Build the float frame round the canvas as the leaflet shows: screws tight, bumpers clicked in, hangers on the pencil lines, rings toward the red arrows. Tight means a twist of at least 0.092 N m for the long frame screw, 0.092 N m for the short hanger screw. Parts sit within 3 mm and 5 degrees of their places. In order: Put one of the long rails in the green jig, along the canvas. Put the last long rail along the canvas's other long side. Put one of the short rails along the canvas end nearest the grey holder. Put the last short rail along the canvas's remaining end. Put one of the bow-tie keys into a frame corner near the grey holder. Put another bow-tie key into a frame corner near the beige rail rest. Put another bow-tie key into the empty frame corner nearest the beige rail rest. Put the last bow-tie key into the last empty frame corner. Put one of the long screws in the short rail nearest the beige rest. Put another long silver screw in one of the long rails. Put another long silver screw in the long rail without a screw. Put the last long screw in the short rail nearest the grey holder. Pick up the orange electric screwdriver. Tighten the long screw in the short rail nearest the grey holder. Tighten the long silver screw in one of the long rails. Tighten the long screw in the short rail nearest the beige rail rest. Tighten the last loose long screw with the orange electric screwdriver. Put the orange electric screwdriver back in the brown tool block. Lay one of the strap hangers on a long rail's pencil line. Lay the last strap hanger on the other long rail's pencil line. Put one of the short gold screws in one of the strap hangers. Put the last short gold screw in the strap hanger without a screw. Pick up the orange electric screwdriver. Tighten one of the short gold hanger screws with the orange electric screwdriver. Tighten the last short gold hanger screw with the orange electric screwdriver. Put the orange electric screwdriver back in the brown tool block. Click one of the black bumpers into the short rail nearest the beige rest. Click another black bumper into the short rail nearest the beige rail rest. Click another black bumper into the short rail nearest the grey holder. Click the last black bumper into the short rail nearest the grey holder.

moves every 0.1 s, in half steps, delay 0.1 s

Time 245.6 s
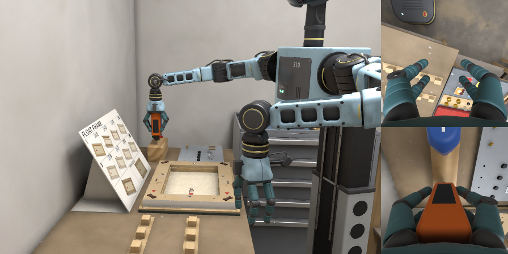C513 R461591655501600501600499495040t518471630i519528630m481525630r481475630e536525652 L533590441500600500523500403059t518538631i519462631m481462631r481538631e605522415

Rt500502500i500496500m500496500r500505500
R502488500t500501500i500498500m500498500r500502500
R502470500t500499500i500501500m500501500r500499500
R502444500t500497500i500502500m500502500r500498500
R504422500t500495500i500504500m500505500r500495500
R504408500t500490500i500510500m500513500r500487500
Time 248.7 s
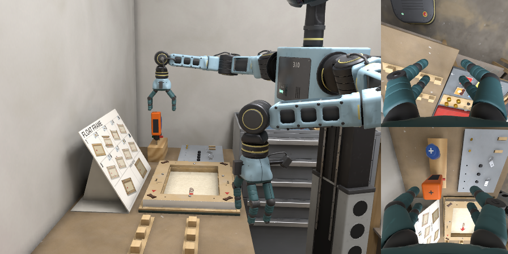C513 R470567656500600501600500498091t518447631i519554631m481554631r481446631e544518658 L533590441500600500523500403059t518538631i519462631m481462631r481538631e605522415

R584532496498440500500t500512492i500488494m500488494r500513492
R562540491498428498500t500515485i500487488m500487488r500515486
R550542490498424498500t500515484i500483483m500483483r500516484
R544542492500422498500t501512487i500486485m500486485r500513486
R544542492500424498500t500509492i500490489m500490489r500509490
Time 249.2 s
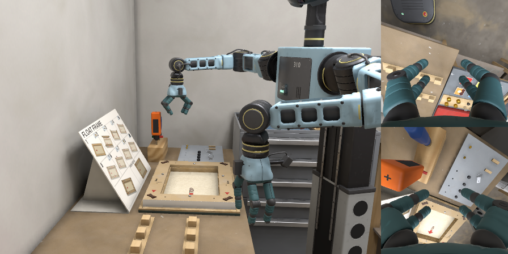C513 R486576654500600501587500549043t519471614i519531616m481531616r481470615e562514665 L533590441500600500523500403059t518538631i519462631m481462631r481538631e604522415

R544540492500424498500t500508496i500492493m500492493r500508494
R542542492500424500500t500509498i500492496m500492496r500509497
R542540492500424500500t500503499i500491498m500491498r500508499e526500507
R540542492500424500500t500504499i500496499m500496499e522498503
R540540492500424498500t500502499i500498499m500498499r500502499e520496503
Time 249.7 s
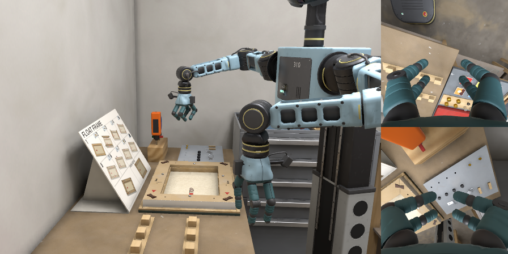C513 R495585653500600501547499588023t519480609i519519609m481519609r481481609e568512667 L533590441500600500523500403059t518538631i519462631m481462631r481538631e605522415

R542542492500424498500t500506497i500494496m500494496r500506496e522490503
R542540492500424498500t500502499i500496498m500496498r500504498e522494503
R542540492500424498500t500504498i500493496m500492496r500507496
R542540494500424498500t500498502i500501502m500501502r500498502
R542542492500424500500t500498502
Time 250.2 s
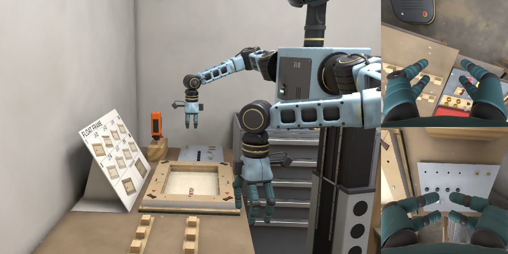C513 R504594651500600502491498600012t519485607i519514606m481513606r481487606e572511667 L534590441500600500523500403059t518538631i519462631m481462631r481538631e605522415

R542542492500424500500
R542542492500424498500
R542540492500424498500
R542540494500424498500
R542540494500424498500
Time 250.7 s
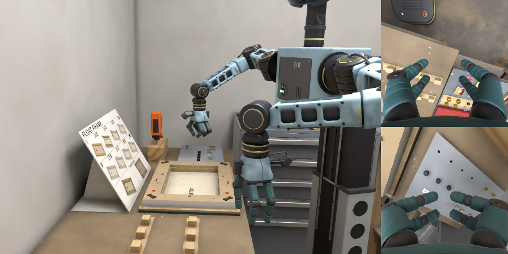C513 R512603649500600502438498578017t519483609i519517609m481517609r481483609e575509667 L533590441500600500523500403059t518538631i519462631m481462631r481538631e604522415

R540540492500424498500
R540542492500424498500
R540542492500424498500e500506500
R542546492500424498500
R540546492500428498500
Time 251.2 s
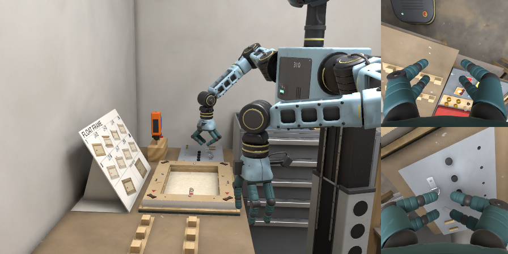C513 R520613648500600503405500532017t519483609i519517609m481517609r481483609e575509667 L533590441500600500523500403059t518538631i519462631m481462631r481538631e604522415

R532540494500446500500
R520532497500466500500
hold
R504508500
hold
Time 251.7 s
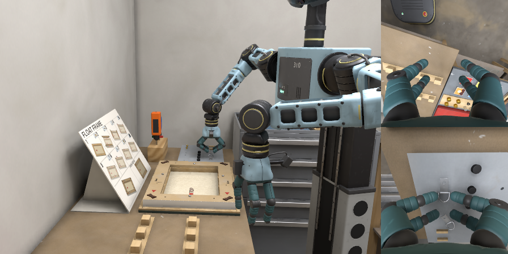C513 R524619647500600503400500506017t519483609i519517609m481517609r481483609e573509667 L533590441500600500523500403059t518538631i519462631m481462631r481538631e604522415

R502500500500500500500
hold
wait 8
R502510502500502500500
R502522504500504500500
R502530504
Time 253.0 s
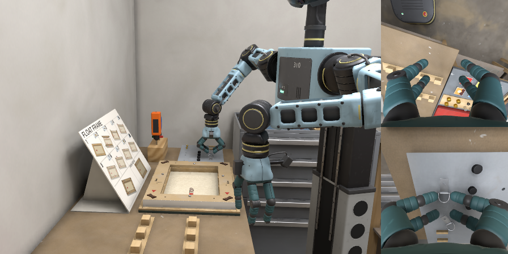C513 R524621647500600503400500507017t519483609i519517609m481517609r481483609e572510667 L534590441500600500523500403059t518538631i519462631m481462631r481538631e604522415

R502528502
R502522500
R502514500
hold
hold
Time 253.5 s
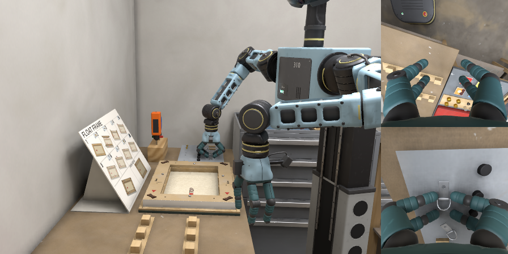C513 R524626648500600503400500508017t519483609i519517609m481517609r481483609e570512667 L533590441500600500523500403059t518538631i519462631m481462631r481538631e605522415

hold
R502500500
hold
hold
hold
hold
hold
hold
hold
R502500500
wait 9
Rt500505500i500495500m500495500r500505500
hold
Rt500505500i500495500m500495500r500505500
Rt500505500i500495500m500495500r500505500
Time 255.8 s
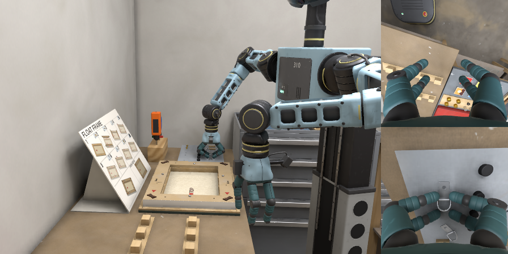C513 R524626648500600503400500508010t519487609i519513609m481513609r481487609e569513667 L533590441500600500523500403059t518538631i519462631m481462631r481538631e604522415

Rt500505500i500495500m500495500r500505500
R502500500t500503500i500498500m500495500r500505500
Rt500500499i500500499m500495500r500505500
Rt500502498i500498498m500500499r500500499
Rt500503498i500495497m500498498r500502498
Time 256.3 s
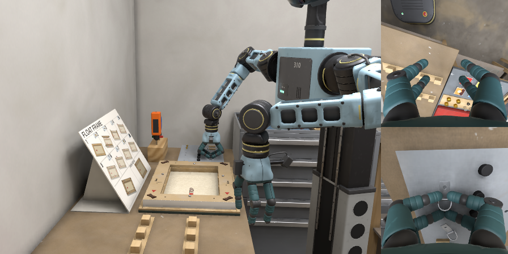C513 R525626647500600503400500508006t519490610i519512610m481507609r481493609e569513667 L534590441500600500523500403059t518538631i519462631m481462631r481538631e604522415

R502498502t500504498m500498497r500502497
hold
R502500500
hold
hold
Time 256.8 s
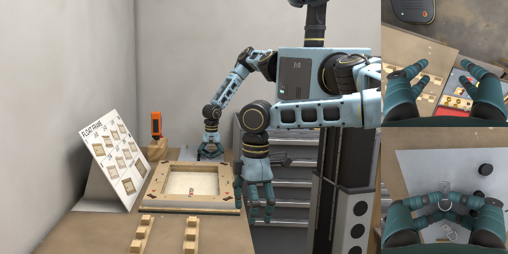C513 R525626648500600503400500508006t519490610i519512610m481507607r481493608e570512667 L533590441500600500523500403059t518538631i519462631m481462631r481538631e604522415

hold
hold
R502478500
R502456496500504500500
R503438472500524500500
R505436442500548500500i500494496
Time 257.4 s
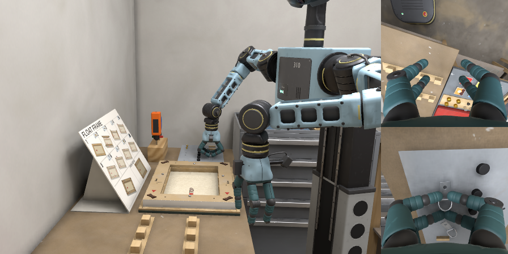C513 R524621647500600503400500509005t519490609i519512610m481507607r481493607e573510667 L533590441500600500523500403059t518538631i519462631m481462631r481538631e604522415

R506454412500572502500
R507478394500586502500
R506494386498592502500
R508500385498594502500
R508500385498596502500
